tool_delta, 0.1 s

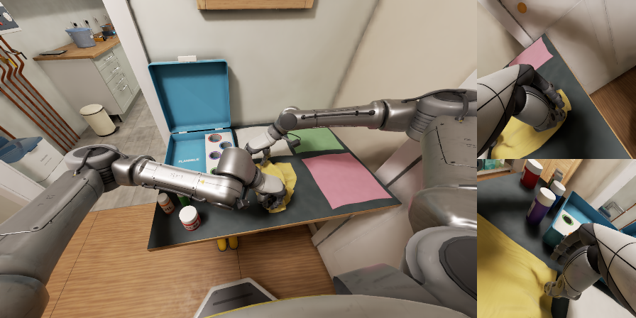R 72 500 452, -3 100 0, -99 -3 -17, 42, tips 14 22 135, 25 79 136, 6 79 136, -12 80 132. L 103 495 263, 2 100 0, -99 2 -16, 0, tips 18 -45 132, 25 -60 135, 6 -50 133, -12 -52 132. Base. Head -12 46. Camera 537, 0 72 69, 100 0 0

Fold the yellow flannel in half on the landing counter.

R500499503500500500501t500500500i500500500m500500500r500500500 Lt501485494i498512496m500503498r500499500
